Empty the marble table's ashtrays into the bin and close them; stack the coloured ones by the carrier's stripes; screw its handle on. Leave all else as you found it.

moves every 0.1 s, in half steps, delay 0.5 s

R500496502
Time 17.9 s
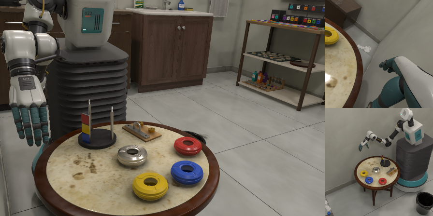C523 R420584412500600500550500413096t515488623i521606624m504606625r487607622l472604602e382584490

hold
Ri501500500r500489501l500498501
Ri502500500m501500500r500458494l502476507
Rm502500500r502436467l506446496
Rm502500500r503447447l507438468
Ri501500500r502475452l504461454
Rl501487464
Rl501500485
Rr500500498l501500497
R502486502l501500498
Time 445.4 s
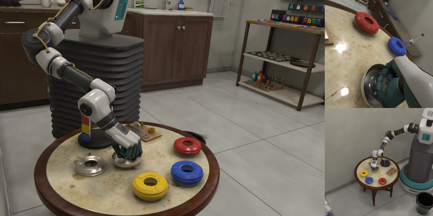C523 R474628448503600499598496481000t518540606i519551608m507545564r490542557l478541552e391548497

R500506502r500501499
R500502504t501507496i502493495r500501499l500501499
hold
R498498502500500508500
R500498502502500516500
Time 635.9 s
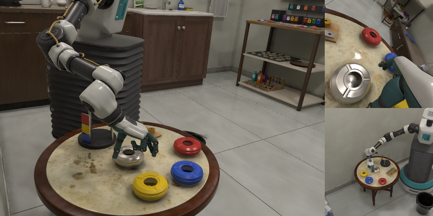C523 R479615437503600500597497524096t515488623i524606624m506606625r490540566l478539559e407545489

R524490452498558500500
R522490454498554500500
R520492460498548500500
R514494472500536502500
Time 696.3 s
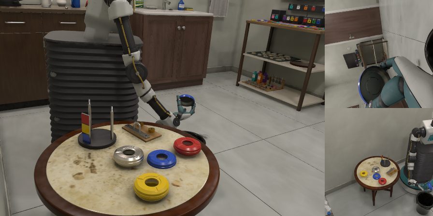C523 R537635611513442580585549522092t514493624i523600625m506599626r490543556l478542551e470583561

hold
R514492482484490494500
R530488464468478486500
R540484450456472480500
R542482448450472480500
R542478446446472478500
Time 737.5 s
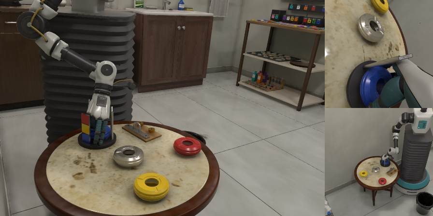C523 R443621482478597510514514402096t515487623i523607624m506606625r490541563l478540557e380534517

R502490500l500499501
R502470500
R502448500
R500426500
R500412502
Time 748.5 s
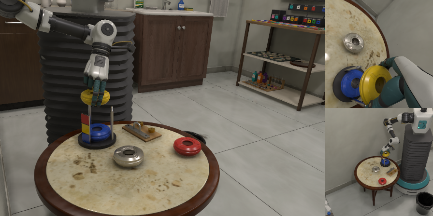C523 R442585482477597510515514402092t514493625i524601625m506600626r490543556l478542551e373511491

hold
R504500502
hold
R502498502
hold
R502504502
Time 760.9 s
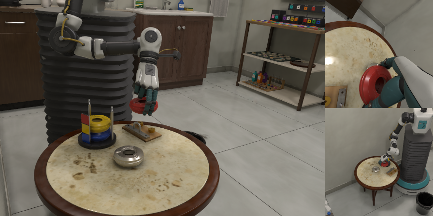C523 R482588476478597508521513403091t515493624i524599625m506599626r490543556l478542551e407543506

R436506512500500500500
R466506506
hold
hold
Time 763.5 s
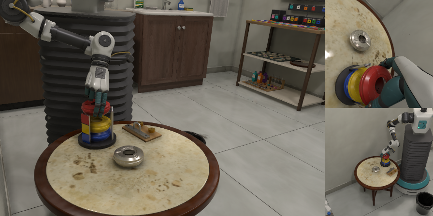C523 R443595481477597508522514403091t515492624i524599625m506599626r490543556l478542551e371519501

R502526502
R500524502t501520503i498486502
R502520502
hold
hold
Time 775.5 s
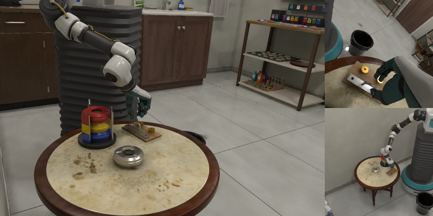C523 R476608497500600500572500570024t515527625i523566625m506566625r490540566l478539560e402520514

Re528484512
Re522486508
R500496500
hold
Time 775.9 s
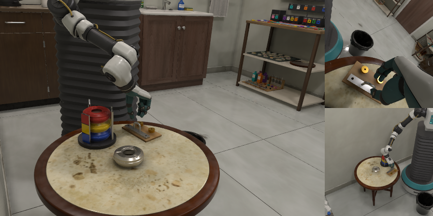C523 R476608497500600500572500570024t515527625i523566625m506566625r490540566l478539560e408518519

hold
hold
hold
R502498502
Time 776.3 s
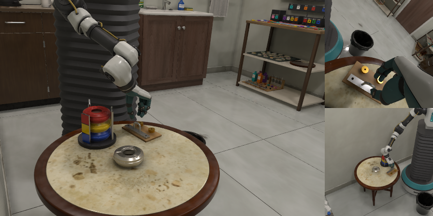C523 R476608497500600500572500570024t515527625i523566625m506566625r490540566l478539560e413514522

R504508504
R508520504500502500500
R506526504
R504524502
R500522502
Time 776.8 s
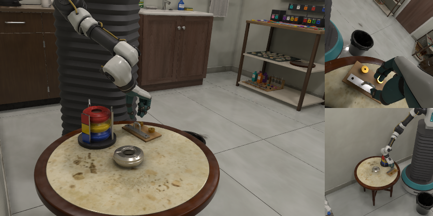C523 R476608497500600500572500570024t515527625i523566625m506566625r490540566l478539560e413514522

R500516500
R500508502
hold
hold
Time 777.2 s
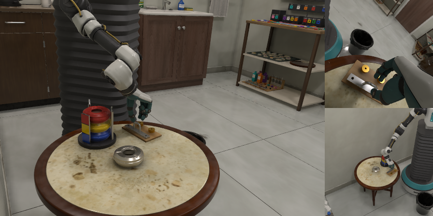C523 R477612498500600500572500569024t515527625i523566625m506566625r490540566l478539560e418515524

hold
hold
hold
R498494502
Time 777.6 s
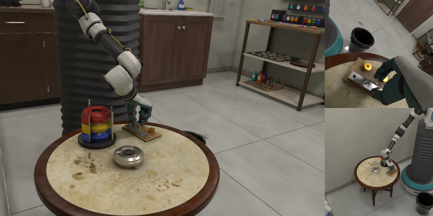C523 R477617498500600500572500569024t515527625i523566625m506566625r490540566l478539560e424516525

hold
R498494504
hold
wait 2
Rt500507500i500496500m500495500
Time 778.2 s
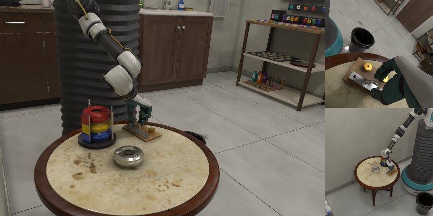C523 R477617498500600500572500569024t515527625i523566625m506566625r490540566l478539560e424516525

hold
Rm500494500
Rt500506499i500496500m500494499
Rt500505500i500496500m500495500
Rt500505500i500496500m500495500
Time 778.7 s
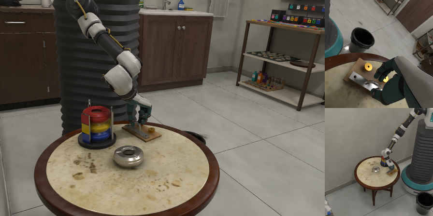C523 R477617498500600500572500569023t515527625i523566625m506566625r490540566l478539560e423516525

Rt500499500i500495500m500495500
Ri500496500m500500499
Ri500495500m500501499
Rt500505499i500500499m500498499
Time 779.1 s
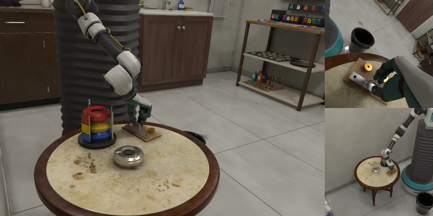C523 R477617498500600500572500569009t515535624i523561625m506559625r490540566l478539560e423516525

Rt500510498i499498499m500495499r500500499l501500499
Rt500511497m500494499r500500497l501500497
R498486500i499497499
R496464500i500496499m499495498r500500497
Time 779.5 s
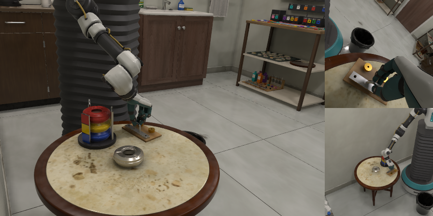C523 R477616498500600500572500569006t515535625i524557626m506556626r490540566l478539560e423516525

R484438494500498500500t500508497r500500497l501500497
R462416486500492500500
R446406482500488500500
R440404480500486500500r500500497l500500498
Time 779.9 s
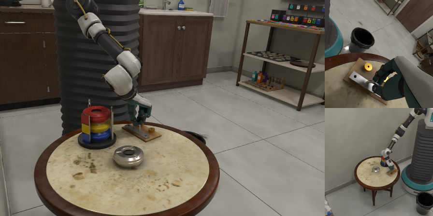C523 R477616498500600500572500569004t515537625i523557625m507556626r490540564l479539558e423516525

R440404480500486500500
R440404480500486500500
R434414480502486500500m500495497r500501498l500501499
R426430474502484500500
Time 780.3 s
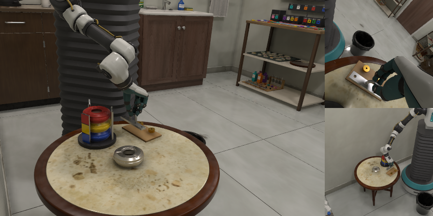C523 R473606496500600500571500571004t515537624i524556626m506556626r490540561l479539555e409512520

R428452472500484500500
R444474478500486500500t501508498r499502499l500501499
R466488488502492500500
R484492496
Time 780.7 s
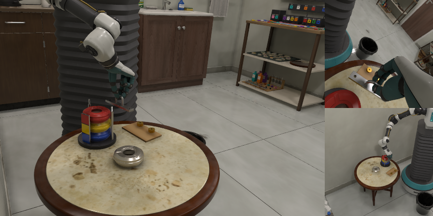C523 R459585491500600499562501578004t515537624i524556626m506556626r490540558l479539553e393491505

hold
hold
hold
R500508502500492502500
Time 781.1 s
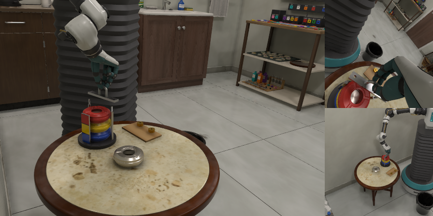C523 R447577487500600499554501584004t515537624i524556626m507555625r490541557l479540552e395467494

R498522500502486502500
R498524502502490502500
R500516502
R500510502500498500500
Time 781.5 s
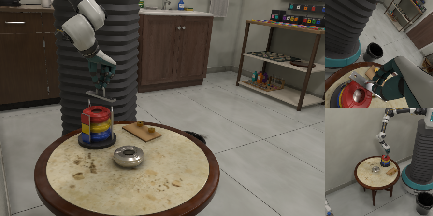C523 R445577486500600500553500585004t516537625i524556626m507555625r490542557l478541552e395466494

R500512504
R500512504
R502514502
R502514500
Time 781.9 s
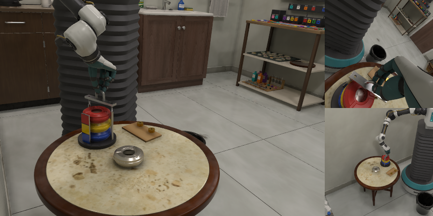C523 R444581486499600501548499588004t516537625i524556626m507555625r490542557l478541552e393476498

R500512502
R500504502
hold
hold
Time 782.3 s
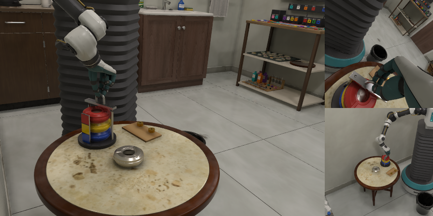C523 R444585486499600502547499588004t516537625i524556626m507555625r490542557l478541552e392482501

R500498502t500504499i499498499m500498499
Rt500501500i500499500m500499500
Rt500498500i500502500m500502500
Rt500496500i500504500m500504500
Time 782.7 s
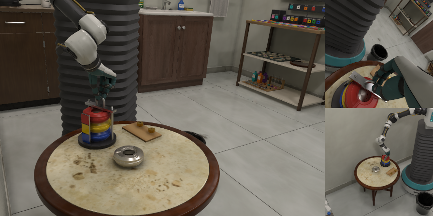C523 R444587486499600502547499588004t516537625i524556626m507555625r490542557l478541552e393486503

Rt500490500i501511500m500511500r500499502l500500502
Rt500484500i500517500m500517500r500499504l500499503
Rt500488500i500513500m500514500
Rr500497504l501498503
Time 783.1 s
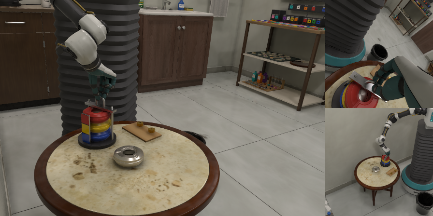C523 R444587486499600502547499588005t516536625i524557626m507556625r490542557l478541552e393486503

Rr500498504l501498503
Rl501499503
Rt499500500
Rr500500502l500500502
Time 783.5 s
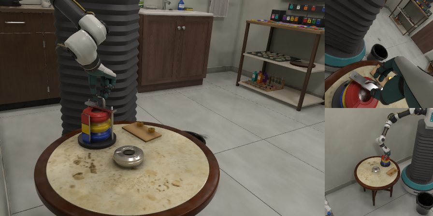C523 R444588486499600502547499588030t516524625i524570626m507569625r490541559l478540554e393486503

hold
hold
Rr500501501l500501501
R500494502
R502482502500502500500
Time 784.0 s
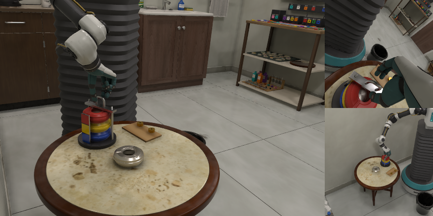C523 R444587486499600502547499588038t515520625i524574626m507574625r490539564l479538558e393486503

R506462504498506500500
R522458516498518500500
R542472534500538500500
R556498546500554500500
R560520548500558500500
R560542546500556500500
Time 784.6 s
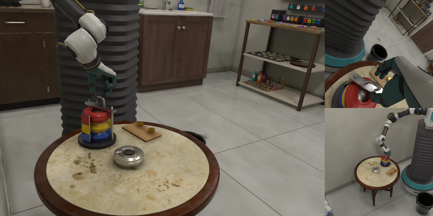C523 R444586486500600502548499588038t515520625i524574626m507574625r490540566l478539560e393485502

R558560544498556498500
R560572544498556498500
R562580546498556500500
R564582548498558500500
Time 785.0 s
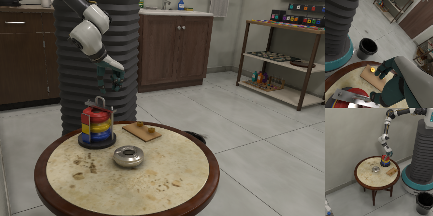C523 R453582493499600501571500571038t515520625i524574626m507574625r490540566l478539560e391475498

R564584548496560500500
R556576544496552500500
R544558536498540500500
R528538524498526502500
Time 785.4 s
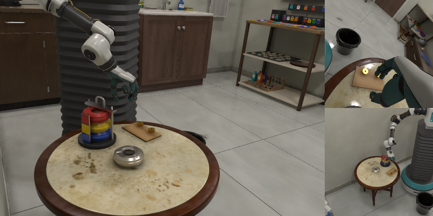C523 R465595501500600501593500538038t515520625i524574626m507574625r490540566l478539560e385496513

R512518512
hold
R500498502
R500498502500500500500
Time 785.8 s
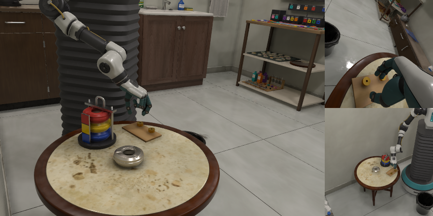C523 R477612510500600500600500500038t515520625i524574626m507574625r490540566l478539560e393519539

hold
hold
R500508502
R500520500
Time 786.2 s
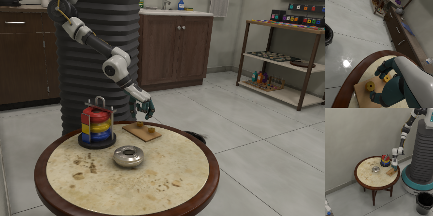C523 R479615512500600500600500491038t515520625i524574626m507574625r490540566l478539560e398523546

R502526500
R502526502
R500524502
R500518502
R500510500
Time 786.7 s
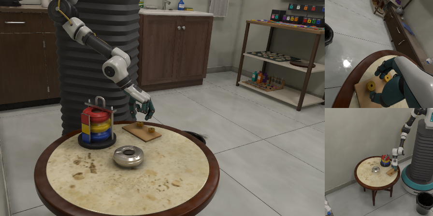C523 R479616512500600500600500491038t515520625i524574626m507574625r490540566l478539560e398523546

hold
hold
hold
hold
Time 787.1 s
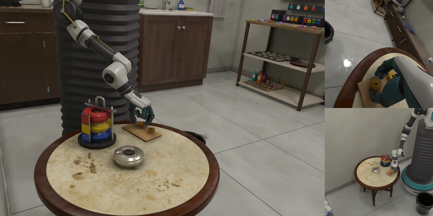C523 R479623512500600500600500491038t515520625i524574626m507574625r490540566l478539560e402525547

hold
R502498502
hold
hold
R500498500
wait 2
Rt500511500i500490500m500491500
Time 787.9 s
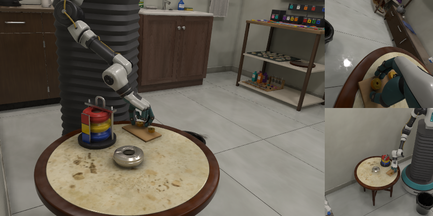C523 R479624512500600500600500491038t515520625i524574626m507574625r490540566l478539560e404525547

Rt500513500i500487500m500488500
Rt500509500m500488500
Rt500506500m499495500
R500498502t501507498i499497499m499499499
Rt502514496i499495498m499497498r500500498l501500498
R500490502t502517494i498493497m500495497r500500497
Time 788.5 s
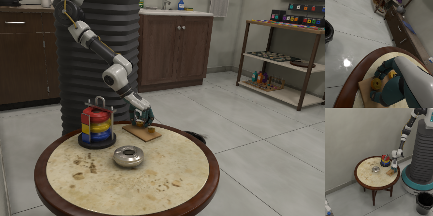C523 R479624512500600500600500491035t515522625i524572626m507572625r490540566l478539560e404525547

R500472500500502500500i498491497m500493497l501501497
R494452492500508500500t501516495i498490497r500500497
R482436476500520498500r500500497l501500498
R472428462500530500500l500500498
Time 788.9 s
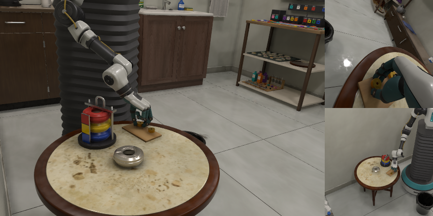C523 R479624512500600500600500491020t514529625i524564626m506564626r490540566l478539560e404525547

R468424454500534500500r500500497l500500498
R468424452500536500500
R466426454500536500500r500501497l500501498
R468428454500536500500
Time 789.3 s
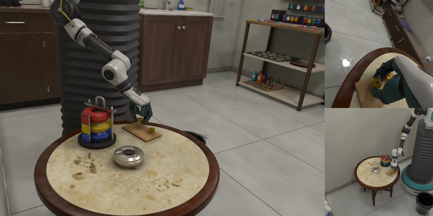C523 R478618511500600500599500487019t515531624i524565626m506564625r490540562l479540556e400524546

R468430454500536500500
R468436454500536500500r500501498l500501498
R468448454500536500500
R468462454500538500500
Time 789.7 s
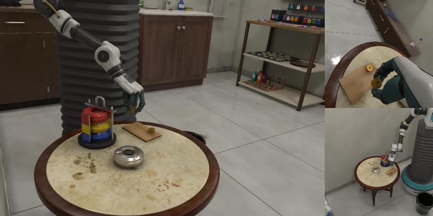C523 R471602501500600500593500464019t514531624i524564626m506564625r490540559l479540554e387517541

R468474454500538500500r499501499
R470482456500534500500
R474490462500528500500
R480496472500522500500
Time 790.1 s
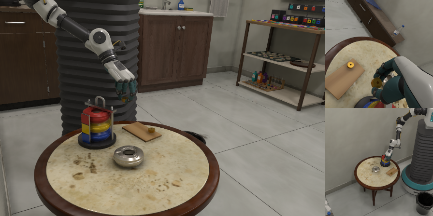C523 R464589491500600500581500442019t514531624i524564626m506564625r490541557l478541552e378506530

hold
hold
R502496502
hold
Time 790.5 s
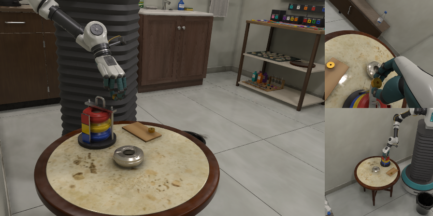C523 R458584481500600500564500424019t514531624i524564626m506564625r490542556l478542551e375497522

hold
R500508502
R498520502
R498524504
R500520502
R502514502
